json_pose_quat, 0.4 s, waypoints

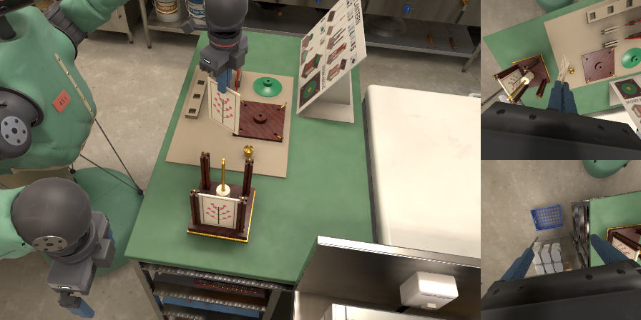R 492 -628 277, 0 0 -100, 0 100 0, 110. L 657 -171 303, 0 1 -100, 55 84 0, 3. Base. Camera 718 -836 896, -1 61 -80, 100 7 4
{"right": {"position": [0.492, -0.628, 0.277], "rotation": [0.001, 0.000, -1.000, -0.001], "gripper": 0.110}, "left": {"position": [0.657, -0.171, 0.303], "rotation": [0.003, -0.286, -0.958, -0.003], "gripper": 0.003}, "base": [0.000, 0.000, 0.000]}

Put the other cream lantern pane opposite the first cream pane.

{"right": {"position": [0.492, -0.628, 0.276]}, "left": {"position": [0.677, -0.277, 0.335], "rotation": [-0.001, -0.058, -0.998, -0.003], "gripper": 0.000}}
